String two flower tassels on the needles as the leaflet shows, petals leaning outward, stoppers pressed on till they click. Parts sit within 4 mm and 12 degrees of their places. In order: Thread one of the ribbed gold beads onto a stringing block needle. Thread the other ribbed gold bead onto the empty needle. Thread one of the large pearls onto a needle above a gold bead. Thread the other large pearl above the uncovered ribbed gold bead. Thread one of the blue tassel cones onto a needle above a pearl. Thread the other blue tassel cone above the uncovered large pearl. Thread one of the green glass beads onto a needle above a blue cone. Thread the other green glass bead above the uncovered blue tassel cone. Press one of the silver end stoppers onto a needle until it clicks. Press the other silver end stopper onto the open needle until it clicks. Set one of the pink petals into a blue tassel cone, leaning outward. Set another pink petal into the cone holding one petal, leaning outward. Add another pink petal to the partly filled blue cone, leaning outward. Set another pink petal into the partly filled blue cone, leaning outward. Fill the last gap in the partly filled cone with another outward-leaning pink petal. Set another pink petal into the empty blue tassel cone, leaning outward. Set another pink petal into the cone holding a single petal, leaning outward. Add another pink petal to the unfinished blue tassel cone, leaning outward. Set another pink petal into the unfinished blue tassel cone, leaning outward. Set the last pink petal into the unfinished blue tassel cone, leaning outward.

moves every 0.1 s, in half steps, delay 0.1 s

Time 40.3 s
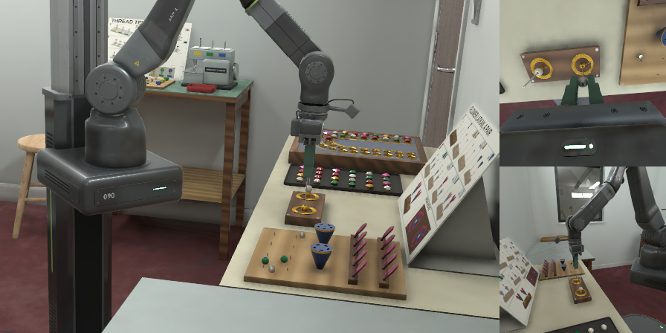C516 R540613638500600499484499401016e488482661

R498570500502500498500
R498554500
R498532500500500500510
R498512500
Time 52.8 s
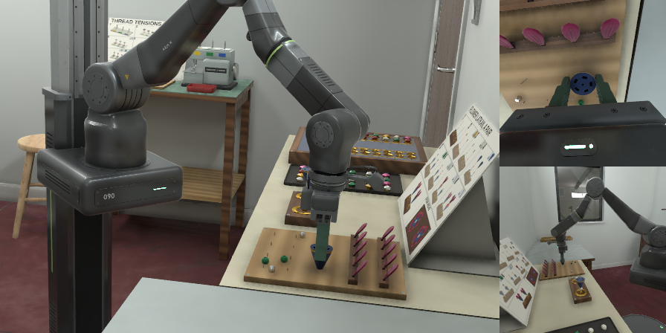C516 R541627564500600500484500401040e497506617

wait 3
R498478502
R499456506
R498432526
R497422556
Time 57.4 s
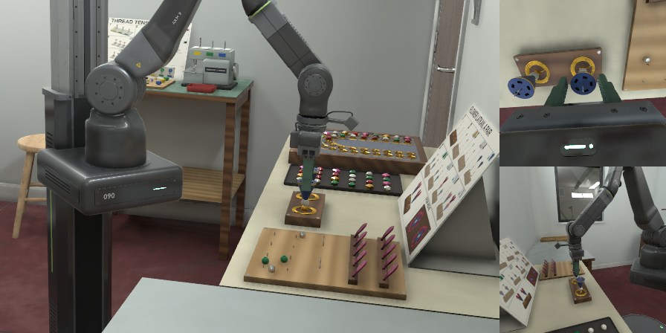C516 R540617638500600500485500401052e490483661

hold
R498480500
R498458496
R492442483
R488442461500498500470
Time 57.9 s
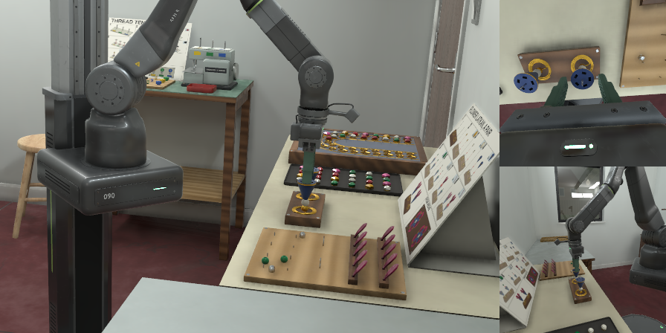C516 R540611637500600500485500401052e487481661

R481470423500494500500
R474504390500492500500
R471524376500492500500
R471532376500492500500
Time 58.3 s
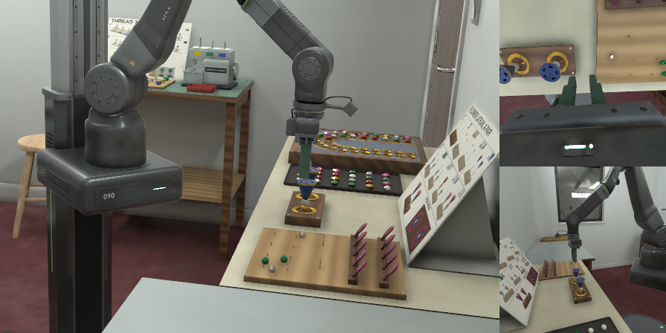C516 R535607619500600500489500401022e482479653

R471534378498490500500
R471534378498490500500
R471534378498492500500
R471536380498492500500
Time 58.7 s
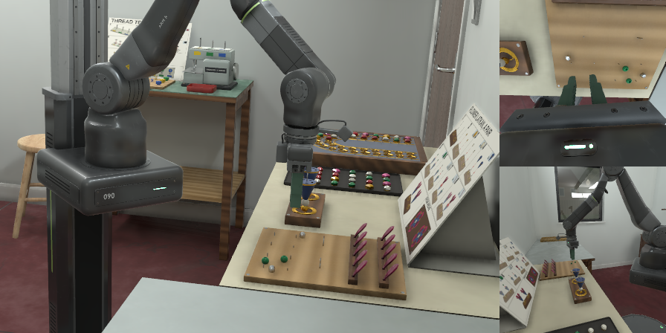C516 R529614592500600501496501400022e485486637

R474540396498492498500
R478544418500494498500
R487540451
R494532480498498500500
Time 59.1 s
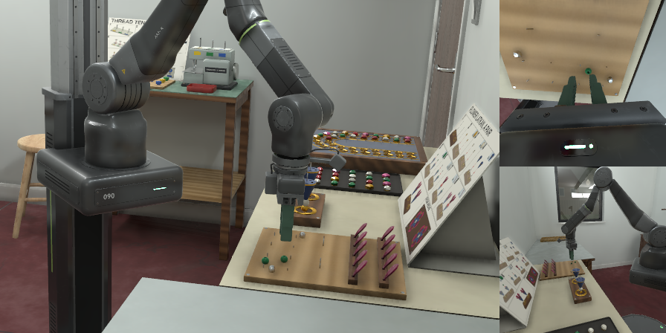C516 R524624571500600501501501400022e487495621

R498516496
hold
hold
hold
R502506500500494500500
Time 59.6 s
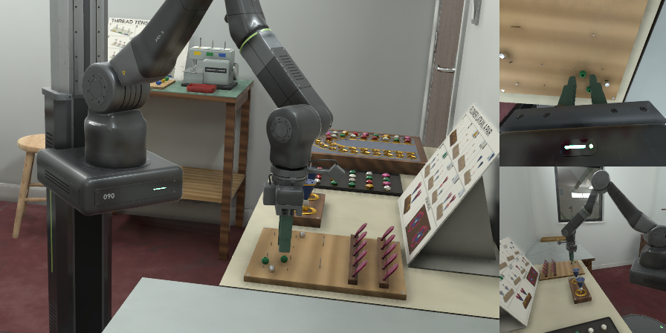C516 R524627569500600500502500400022e489498618

R502514500500488500500
R502522502500488500500
R500524502500492500500
R498520502500496500500
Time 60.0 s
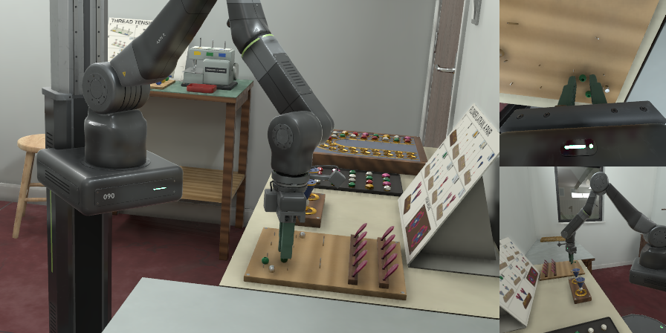C516 R525631569500600500509500400022e490500617

R498512500
R498506500
hold
hold
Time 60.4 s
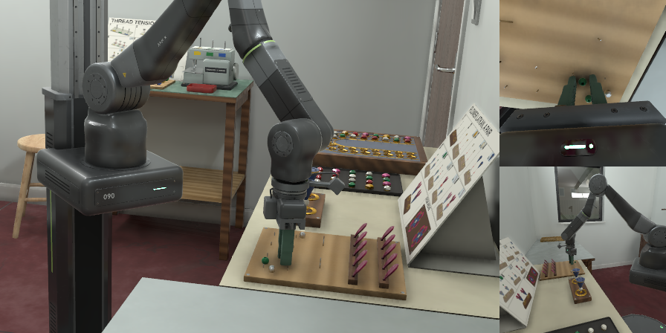C516 R525633569500600500510500401022e492502616

R498498502500500500478
hold
hold
hold
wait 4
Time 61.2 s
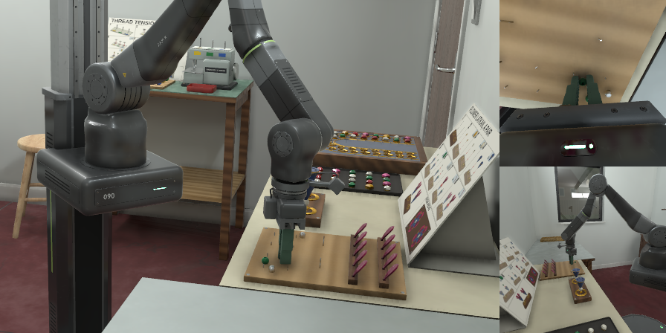C516 R525633569500600500510500401012e492502616

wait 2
R498482500
R499462506
R505444536500502500500
R512436569500506500500
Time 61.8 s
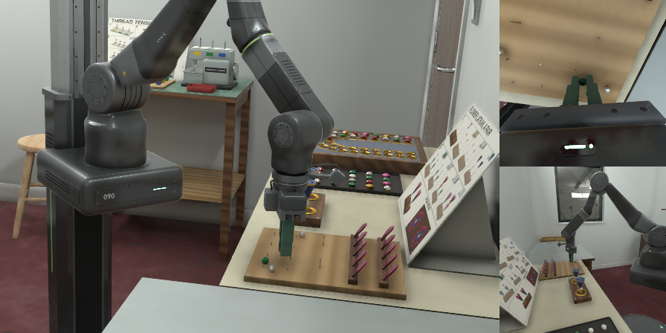C516 R525626572500600500509500400012e489497621

R519442595500508500500
R522454608500508500500
R523462614500508500500
R521466615502508500500
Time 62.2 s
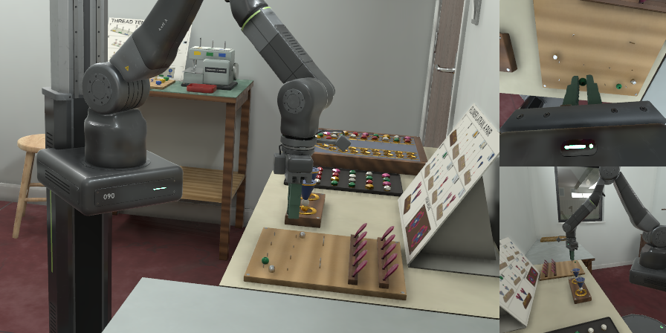C516 R530616592500600499504499400012e487489633

R521466615502510500500
R521466615502510500500
R521466615500508500500
R523468614500508500500
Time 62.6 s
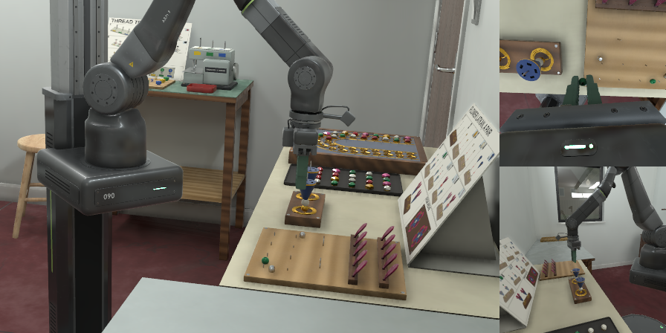C516 R535608620500600499496499400012e483480652

R523470616502510500500
R521474617502510500500
R521480617502510500500
R521486615502508500500
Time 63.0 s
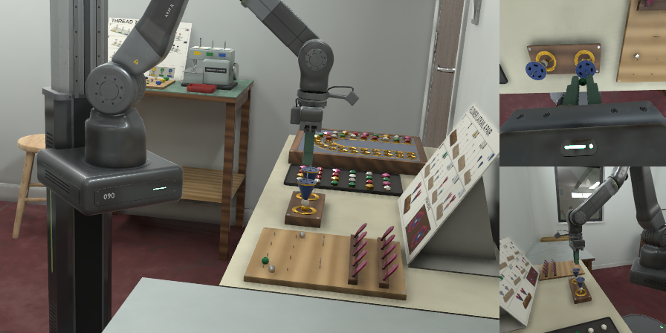C516 R540603643500600499490499401012e480477663

R519498599502508500500
R515512579502506500500
R510522545
R503524516
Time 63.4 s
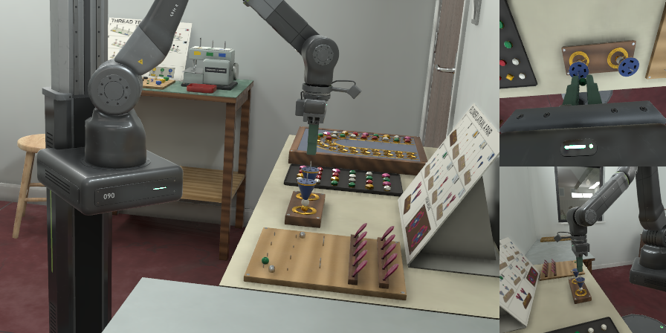C516 R544604663499600500485500401012e481478673

R498516502
R498504500500502498500
hold
hold
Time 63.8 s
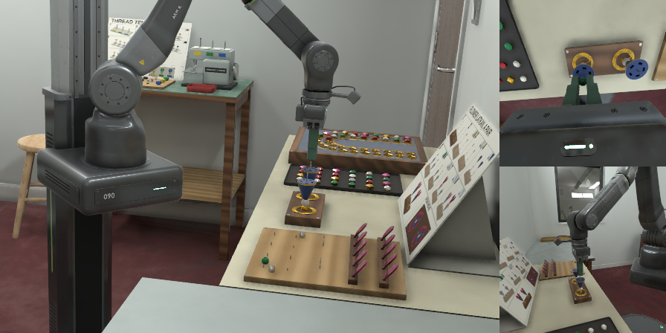C516 R544607664500600500484500401012e483479674

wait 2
R498502498
R498506498
R498508500
R498510500
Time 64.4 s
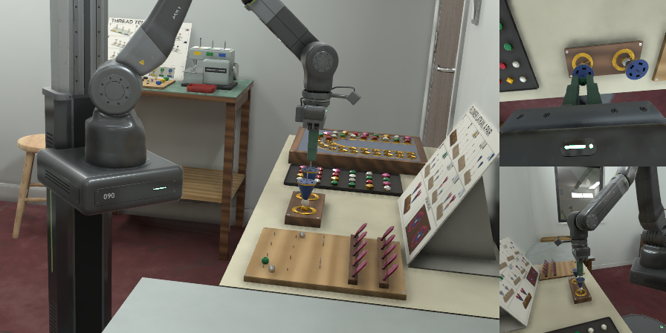C516 R544608664500600500484500401012e484479674

R498510500
R498510498
R498510500
R498510500
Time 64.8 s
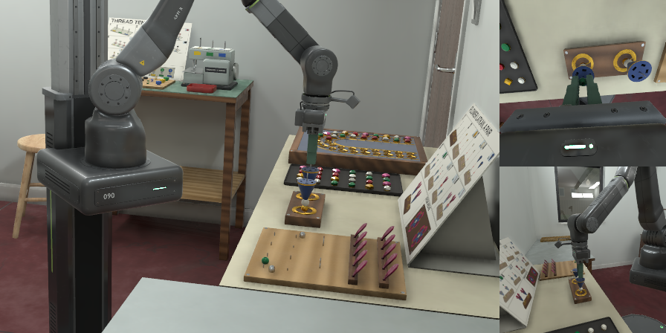C516 R544610664500600500484500401012e485480674

R498510500
R498510500
R498506500
R498502500
